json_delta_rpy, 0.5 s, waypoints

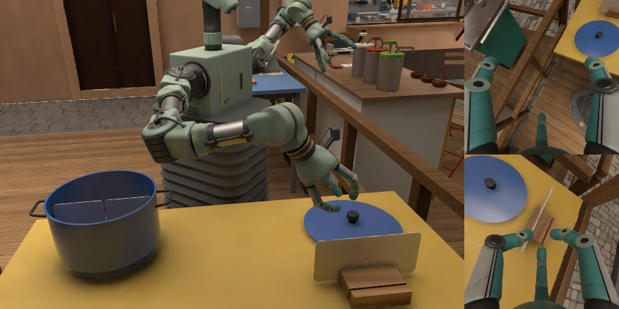R 634 -350 249, 47 40 -79, 65 -76 0, 33, tips 0 -25 146, 21 12 146, -21 13 147. L 355 318 434, 68 -7 -73, 2 -99 12, 142, tips 0 82 147, 71 -41 147, -71 -41 147. Base. Camera 855 -1094 694, -52 75 -41, 83 56 -3

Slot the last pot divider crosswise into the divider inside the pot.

{"right": {"position": {"x": 5.8, "y": 8.9, "z": -87.5}, "grip": 0.23, "thumb": {"thumb_x": 0.0, "thumb_y": -0.4, "thumb_z": 0.6}, "index": {"index_x": -0.3, "index_y": 0.2, "index_z": 0.0}, "middle": {"middle_x": -0.3, "middle_y": 0.1, "middle_z": 0.1}}, "left": {"position": {"x": -0.6, "y": -0.2, "z": 0.2}}, "base": {"forward": -0.1, "left": 0.0, "turn_left": 0.0}}
